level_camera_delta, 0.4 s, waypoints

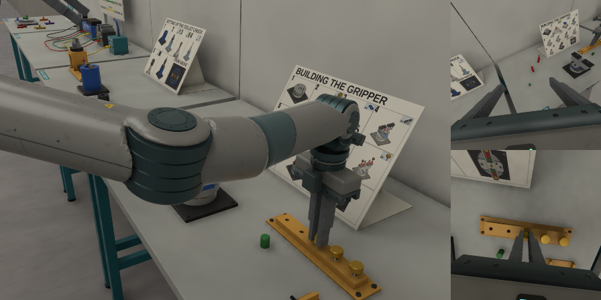R 188 514 663, 0 100 0, 50 0 -86, 12. L -417 159 1227, 74 66 14, 15 4 -99, 128. Base. Camera 1353, 0 43 90, 100 0 0

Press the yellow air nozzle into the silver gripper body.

R497463503500500499488 L500500501500500500500 B500500500
